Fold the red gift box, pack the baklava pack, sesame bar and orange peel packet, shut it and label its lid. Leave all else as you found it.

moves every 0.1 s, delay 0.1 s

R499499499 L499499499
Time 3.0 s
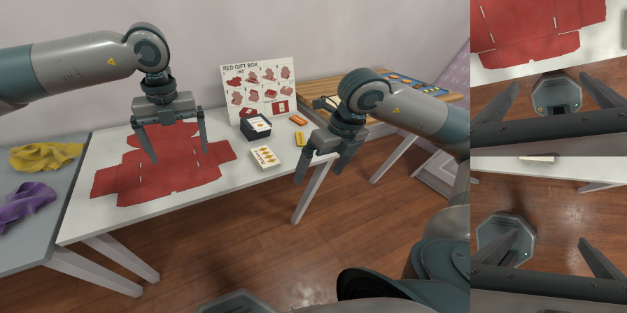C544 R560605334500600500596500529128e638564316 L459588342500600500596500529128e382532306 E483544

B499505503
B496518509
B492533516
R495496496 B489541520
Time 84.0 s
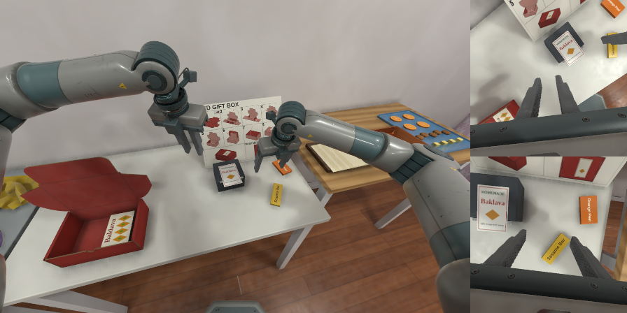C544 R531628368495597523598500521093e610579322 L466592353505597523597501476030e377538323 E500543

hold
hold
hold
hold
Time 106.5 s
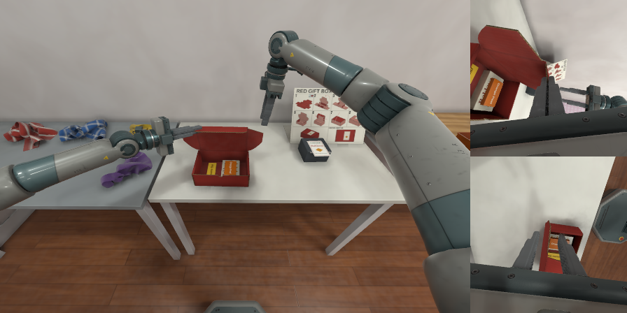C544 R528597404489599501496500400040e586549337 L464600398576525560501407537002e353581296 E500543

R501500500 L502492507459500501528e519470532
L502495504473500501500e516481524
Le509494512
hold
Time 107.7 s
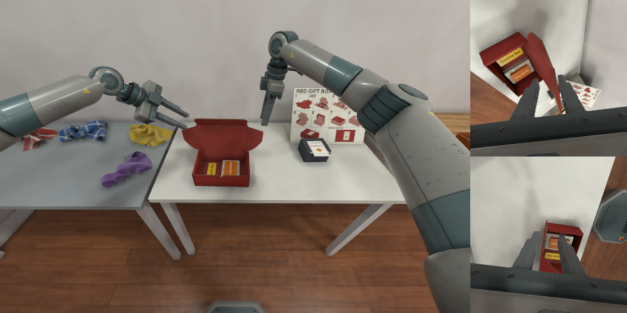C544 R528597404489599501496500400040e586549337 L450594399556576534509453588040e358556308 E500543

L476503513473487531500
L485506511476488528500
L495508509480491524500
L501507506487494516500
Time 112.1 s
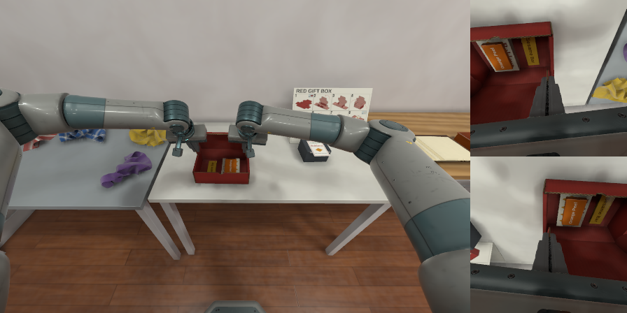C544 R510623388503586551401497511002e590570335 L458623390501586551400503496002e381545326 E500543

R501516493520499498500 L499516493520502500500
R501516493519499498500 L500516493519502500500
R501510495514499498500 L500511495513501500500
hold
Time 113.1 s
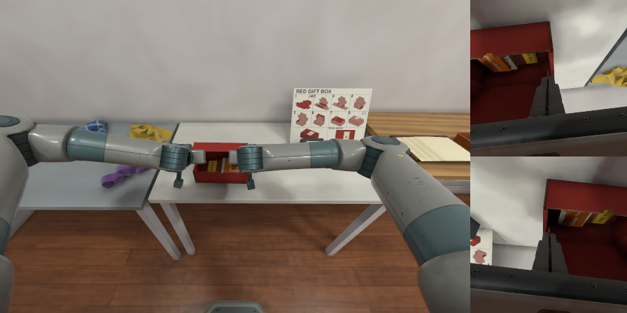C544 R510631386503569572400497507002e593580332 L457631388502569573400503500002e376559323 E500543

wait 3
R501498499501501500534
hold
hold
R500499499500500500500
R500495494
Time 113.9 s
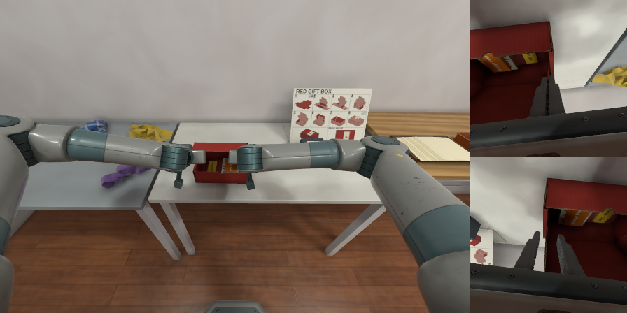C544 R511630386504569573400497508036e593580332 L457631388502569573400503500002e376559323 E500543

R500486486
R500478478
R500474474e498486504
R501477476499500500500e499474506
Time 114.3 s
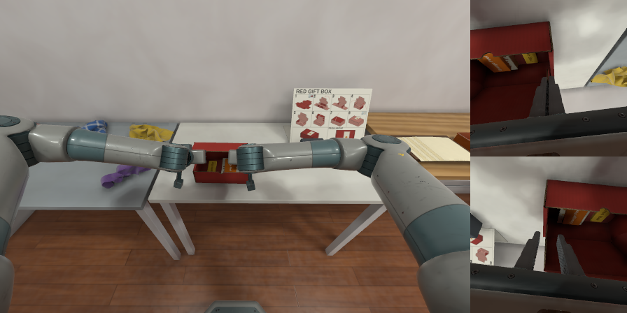C544 R510627382503569572400497508036e593578332 L457631388502569573400503500002e376559323 E500543

R505482481496500500500e502470505
R516486488491495499500 Le501498501
R530488493485486497500
R536484497484476497500e565480472
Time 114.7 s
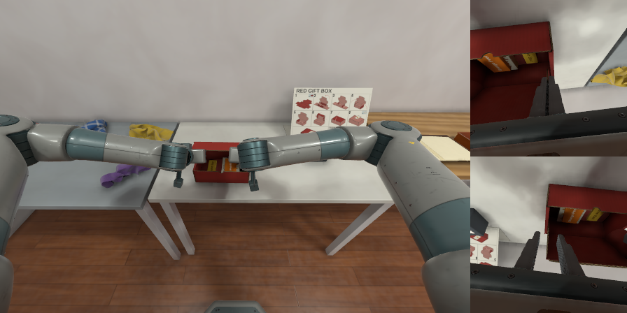C544 R512619375503572570400497506036e595568334 L457630388502569573400503500002e377558324 E500543

R531480500488470497500
R520475503495467497500
R508472506501466498500
R501470508504465498500
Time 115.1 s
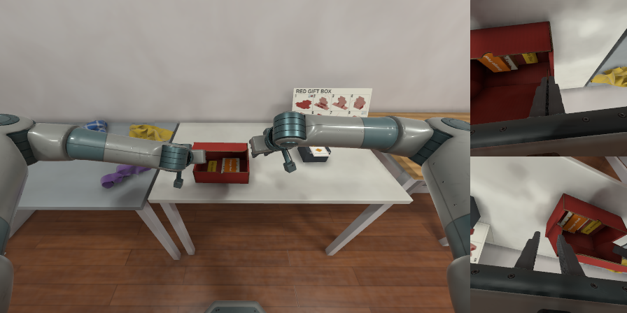C544 R522614375485582556403500474036e615562324 L457631388502569573400503500002e376558324 E500543

R498469509506465498500
R495470509507465499500
R491473508507466499500e514489490
R482480507507466499464e503492498 Le501501501
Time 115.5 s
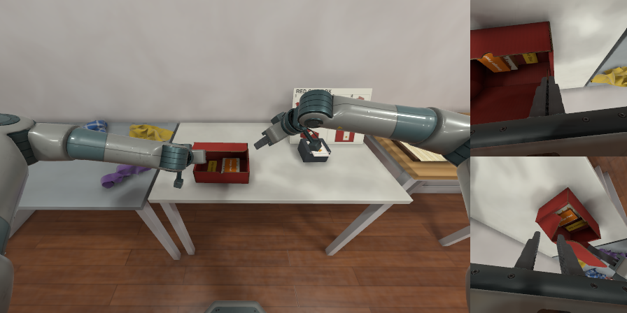C544 R522603378465579550423506436036e626556316 L457631388502569573400503500002e376558324 E500543

R471488506507466499500
R460495506507465499500
R453498506507465499500
R450503505507467499500
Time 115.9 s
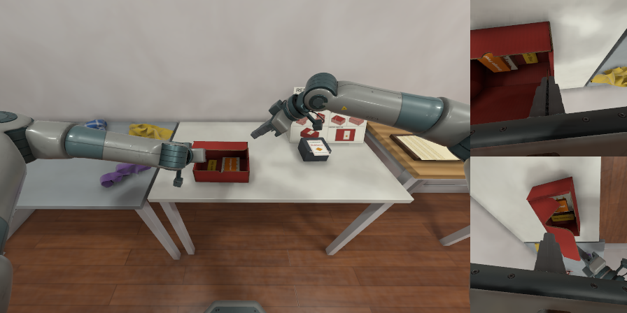C544 R513597381447576537456512411000e624553318 L457629388502569573400503500002e376556324 E500543

R451507504506470499500
R456514502505477499500
R464521501503487499500
R475520500502495500500 L500499499500500500534
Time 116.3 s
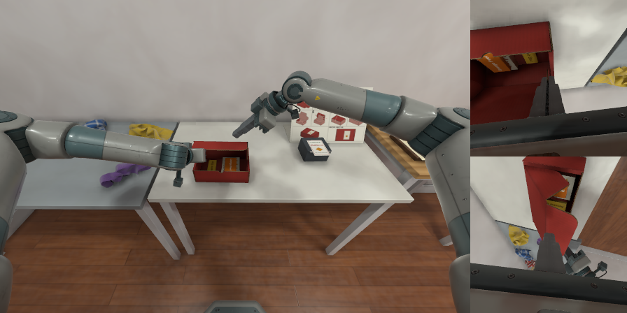C544 R496599383437575520492519402000e611557326 L457629387502569573400503500002e376556324 E500543

R487512499
hold
R500501499 L501499499
L500495495
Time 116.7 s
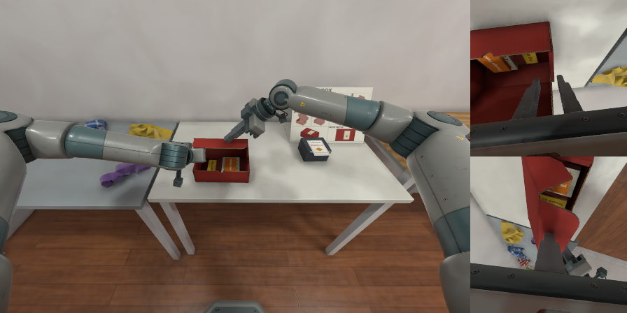C544 R490605384437575518496521402000e606561329 L457629387502569572400503500036e376556324 E500543

R500500499 L500487486
L499478478
L499474473
L497476476499500500500
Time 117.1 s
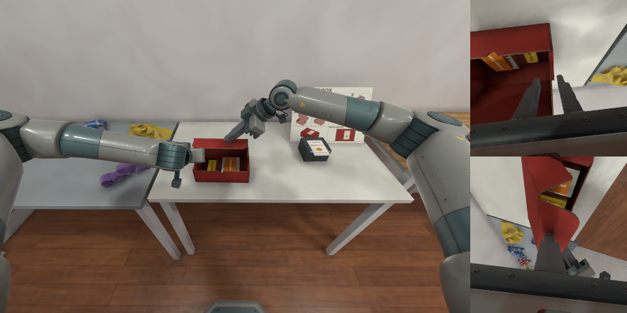C544 R490605384436575518496521402000e607561329 L457626384502569572400503500036e375555323 E500543

L494483481496500500500
L484488489489503499500e480479483
L471490495481508496500e462472466
L464489504477513491500
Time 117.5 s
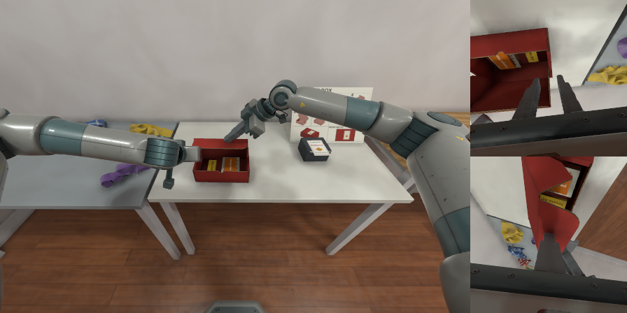C544 R490605384436575519496521402000e606561329 L455619377503572569400503501036e371550320 E500543

L467490512479517487500e460481457
L474490521484519484500e472488467
L482492528490519483500
L487493533494519483500
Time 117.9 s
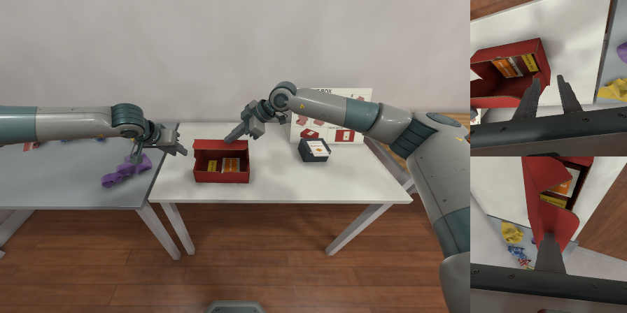C544 R490606384437575519496521402000e607561329 L443617381524586546403518517036e357543305 E500543

R500501498497500499500 L494496537496519483500e501530505
R498504494491499498500 L502498542496520483500e514543521
R496506491486499496500 L513502544496520482500
R495507488483499496500 L526505546497518484500
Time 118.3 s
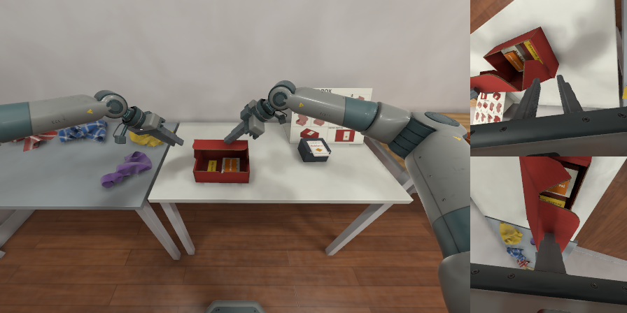C544 R490606383437576515496517402000e606561330 L440616394550581531415539536036e356551305 E500543

R495507487481499495500 L536508545497515486500
R495507486481499495500 L543509541498513488500
R495507487481499495500 L547510533498513488540
R496507487481499495500 L552513520498513488540
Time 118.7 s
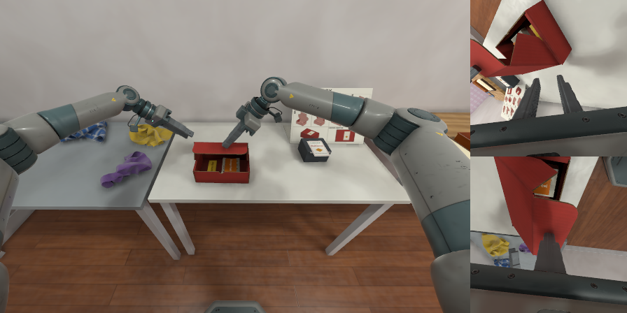C544 R488609379442581497498495400000e598561333 L450618410569571514433556549036e373563320 E500543

R495507487481499495500 L556516508497513488540
R495508486480499495500 L559519499498511490524
R495508486481499495500 L559520494499507493500
R495508487481500495500 L556522491500504497500
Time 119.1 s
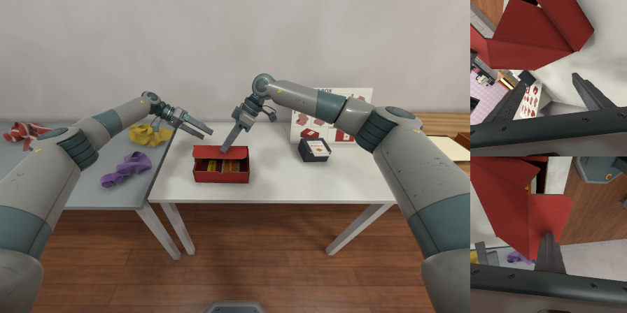C544 R486612375447581476498471404000e588562336 L469624415580560500451566556100e396573332 E500543

R494507485482500496500 L549523489500501499500
R494505480488500497500 L535522486
R496502476 L521521484
R497499473 L509513488
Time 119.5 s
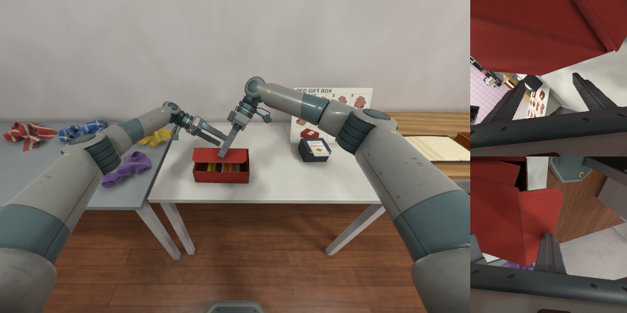C544 R484615370451577459497451413000e579564338 L487632412582557496455568557099e404580334 E500543

R498498474500500500500e512500497
R498499482
L500499498
hold
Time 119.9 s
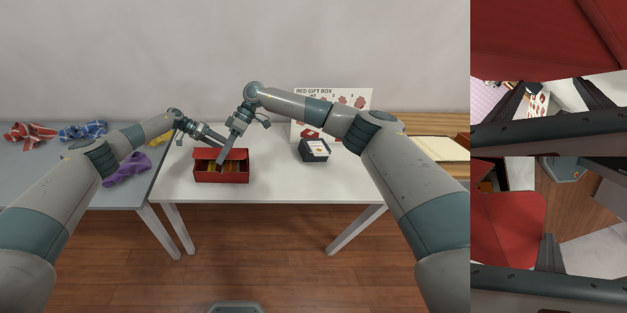C544 R483615362452577458496450413000e583564337 L489636410582557497454568557100e403582333 E500543

hold
hold
R502512500500499500500 L500499497
R502524502 L500499496
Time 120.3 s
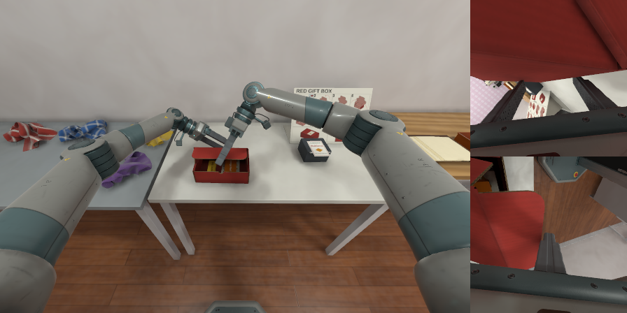C544 R483615361452577458496450414000e583564337 L489636409582557497454568557100e403582333 E500543

R502532504 L500499495
R502531506 L499499495
R502525510503500500500
R502518514506500500500
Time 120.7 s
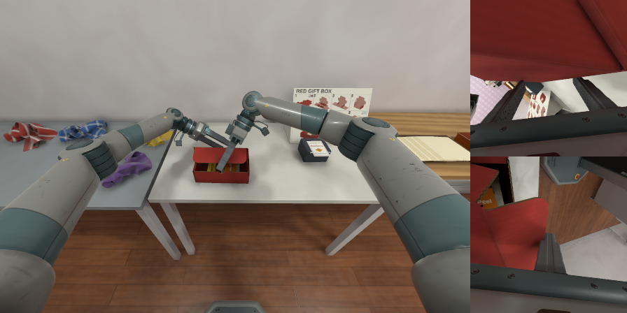C544 R483624363452576457497450414000e581570337 L489635409582557497455569557100e402582333 E500543

R501510521513500500500
R501504527520500500500 L501501497
R502500530528500499500
R502498529534500500500 L501503495502501501500
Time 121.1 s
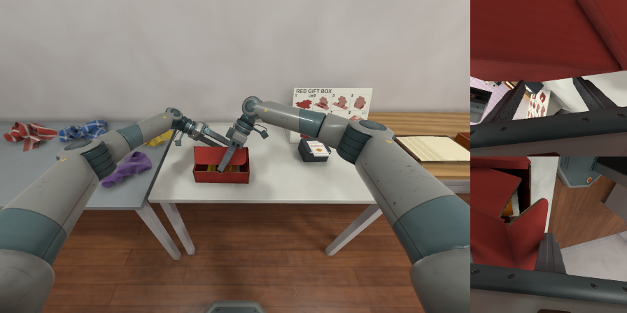C544 R483630369452581466497461408000e582571337 L489635409582556498454569556099e401582332 E500543

R502498522536501502500 L500505491508506501500
R501499513535501505500 L499506488514510501500
R501505504531500508500 L499507487517513501500
R501511498525499509500e531513487 L498506488517513501500
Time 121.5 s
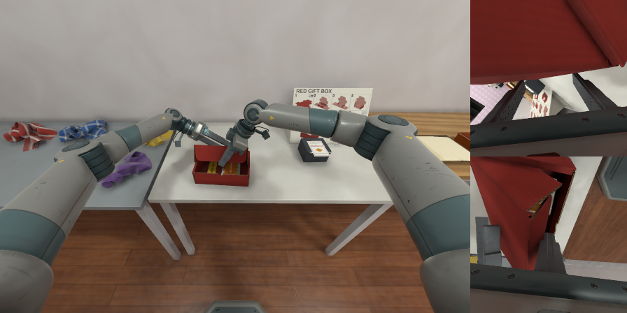C544 R484631376451587502497500400000e591566335 L489635408583556498457565563100e399583331 E500543

R500515493516498508500e522516489 L497508489517513501500
R500514492509499505500e511516493 L497509490517512501500
R500508494e505510496 L498507492512509501500
hold
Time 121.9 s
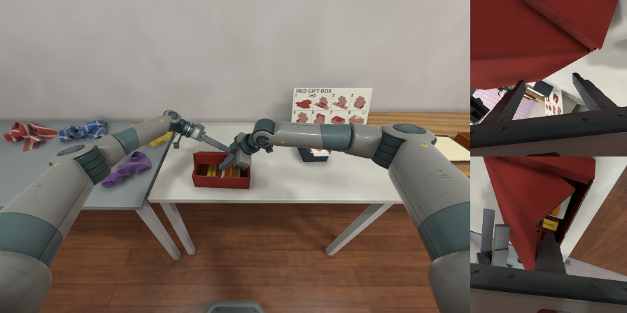C544 R484636375444580521497523403000e600571331 L487636406583556498467551580099e396585330 E500543

L500507494503503502500
hold
hold
R501484493492501497500 L504504485491496503500
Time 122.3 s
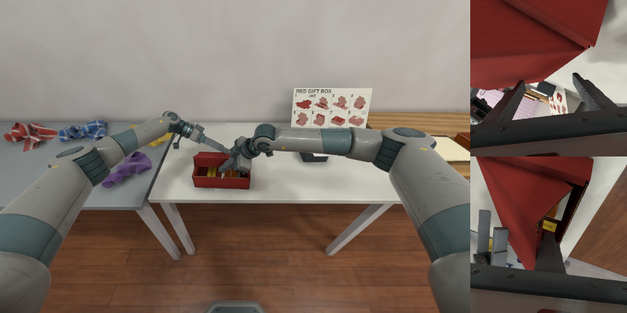C544 R484637374444580522497524403000e601572330 L487636405583556498470547583099e396585330 E500543

R502474485487503494500 L507502477482491503500
R501480484494502497500 L506503476488494503500e489494497
R501499487505500502500 L501505481502503502500
R501512490510499504500 L499507487513510502500
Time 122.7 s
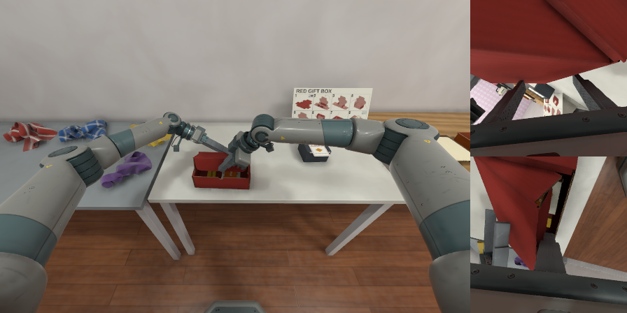C544 R484632370447583516495516401000e600567332 L489636400583556496464559572100e393584328 E500543

R501513491508499504500 L498507490516511501500
R500508493 L499506493512509501500
hold
hold
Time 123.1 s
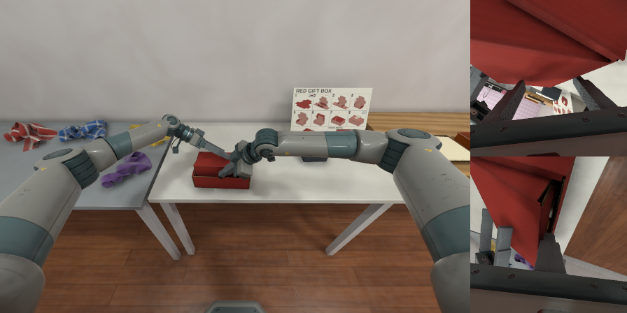C544 R484637367444580523495524403000e603572329 L488637397582556496472547584100e390585327 E500543

hold
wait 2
L499503497502501501500
R502497498 L499504496504502501500
R515490487499502502500e518495492 L498504496505502501500
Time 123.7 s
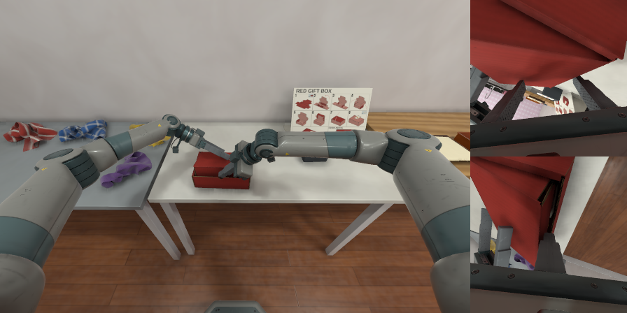C544 R484637367444580522495524403000e603572329 L488637397582556496473546584100e390585327 E500543

R531483478497505504530e536493482 L499506495506503503500
R549481485491510510500e554496469 L499507494509507509500
R561483501486515515500 L501508493514511516500
R568486516482519519500 L500512492517515520500
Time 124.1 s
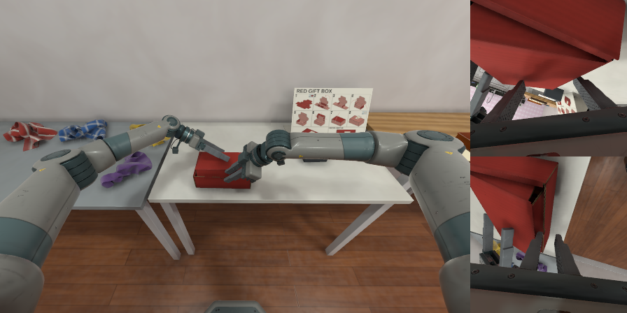C544 R493633362441578522489520403030e614571324 L488638396581559496475540588100e390585326 E500543

R569487520481520521500 L499511494518516520500
R567489520481520521500 L497506495513512513500
R565490519482520521500 L496500497507507507500
R564492518482521521500 L489485500502503503500
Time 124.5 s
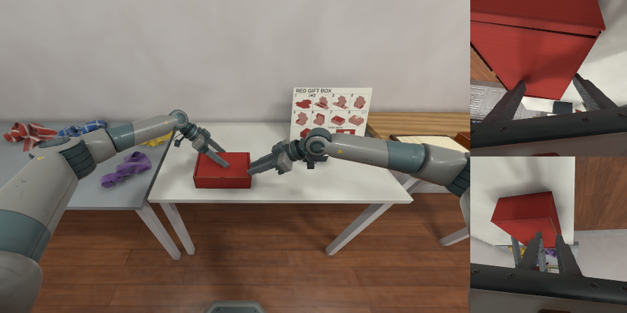C544 R516628368428566521465492407030e634573306 L487641394566575497484517597099e390577330 E500543

R562494518481521521500 L481468506502503504500
R562496517481520521500 L468461513505507508500
R561498515482520521500 L458467516508511513500
R561500514482520521500 L449477518510514516500
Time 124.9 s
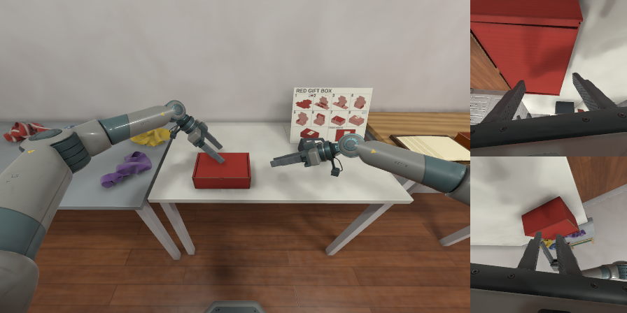C544 R539626374419552527449460424030e646579289 L482633396561579497489513599099e389571330 E500543

R561501514482520522500e512512471 L449482518510514516500
R561501515482520522500 L463489513507510512500
R561501516482520521500 L481494506504505506460
R561502516482520521500 L495498500501502502460
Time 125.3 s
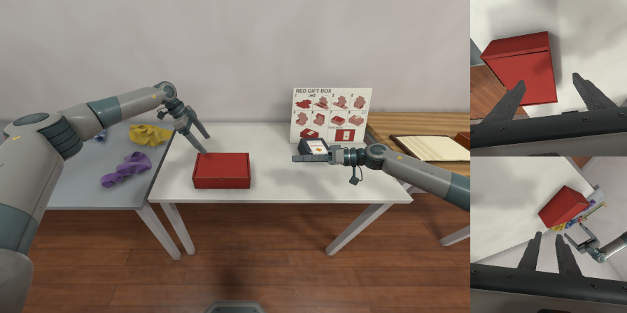C544 R561626380415537538448432449030e651583277 L465626403546589498503501600099e389561331 E500543

R561502516482520521500 L499499499500500501460
R562503516482520521500 L500499499500500500460
R562503517482520521500 L500499499500500500460
R562503517481520521500 L499499499500500500481
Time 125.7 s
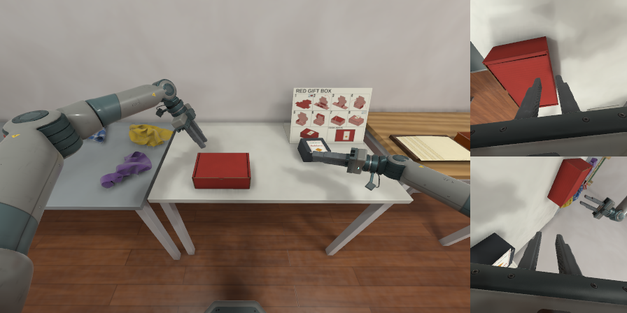C544 R584628386418525551460411479030e653586270 L464626403544590498505500600019e390561332 E500543

R560505517482520520500
R548519514485516516500
R532532511490511511500
R515529507495506506500
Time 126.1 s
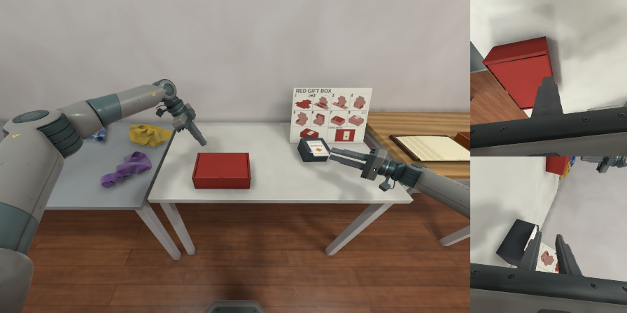C544 R605631392426518565482402506030e653588268 L464626403544590498505500600000e390561332 E500543

R504516503498503502500
hold
hold
hold
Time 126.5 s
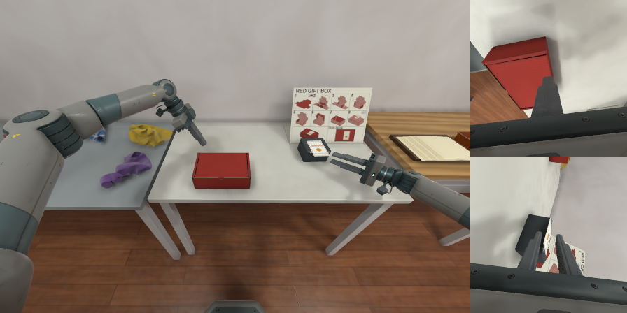C544 R609638394429517568488401512030e651593269 L464626403544590498505500600000e390561331 E500543

hold
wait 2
R498498499 L498500499
hold
R498498499
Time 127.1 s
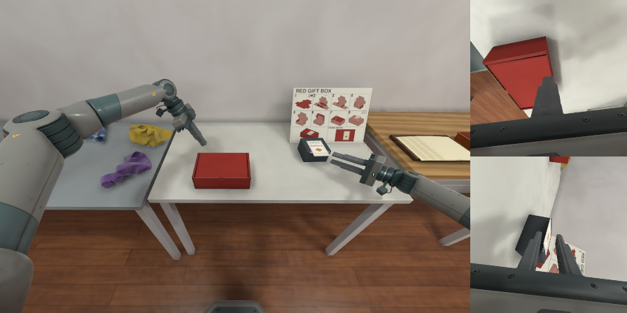C544 R609638394429517568487402512030e651593269 L464626403544590498505500600000e390561332 E500543

hold
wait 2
R494500504
R489501509
R485502512
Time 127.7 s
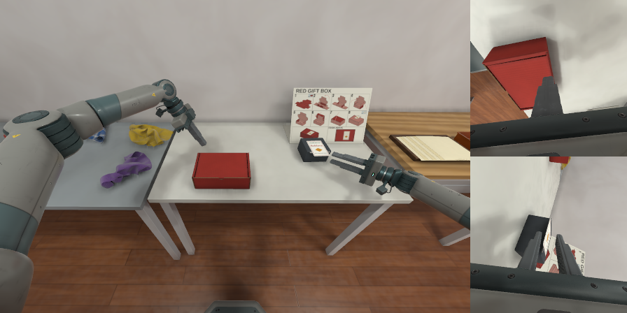C544 R609638394429517568487402512030e651593270 L464626403544590498505500600000e390561332 E500543

R485503513500501500500
R484503513
R485502512
R489500508
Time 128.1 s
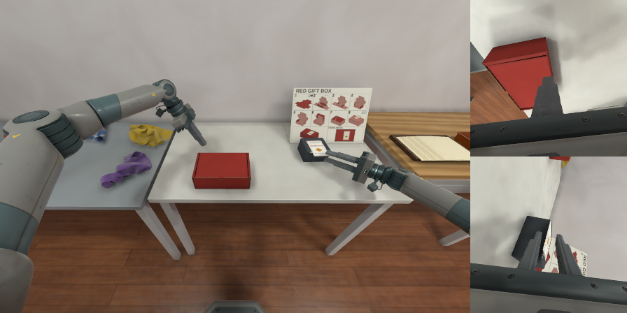C544 R604640399429517568487402512030e648595274 L464626403544590498505500600000e390561332 E500543

R495499503500500500470
R499499500
hold
hold
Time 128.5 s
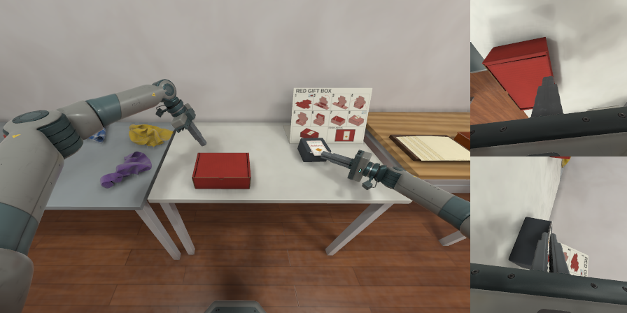C544 R601640401429517568488401512000e646596276 L464626403544590498505500600000e390561332 E500543

hold
hold
R499491495
R499483491
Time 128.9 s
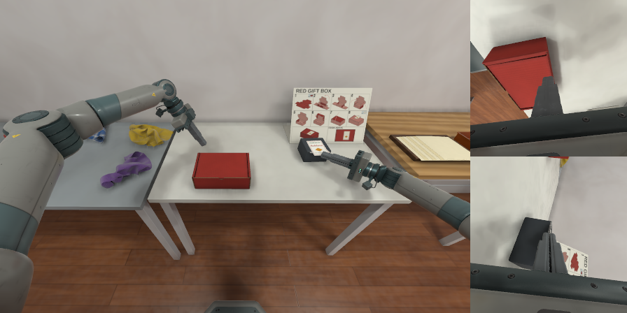C544 R601640401429516568489401512001e646597276 L464626403544590498505500600000e390561332 E500543

R500478487
R500475487e512481490 L499498498
R500475488500500499500
R498473491
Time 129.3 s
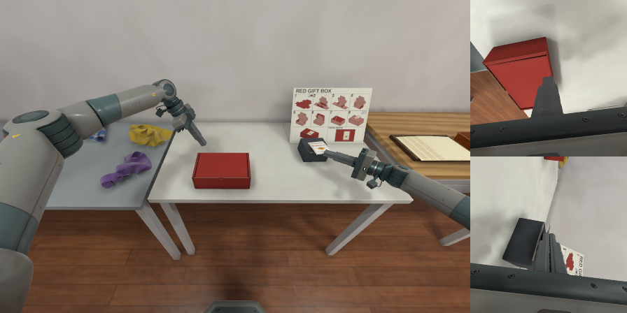C544 R602634398429517569488401512000e650592272 L464626403544590498505500600000e390561332 E500543

R495469499
R489465509
R473463521
R457465530500501500500
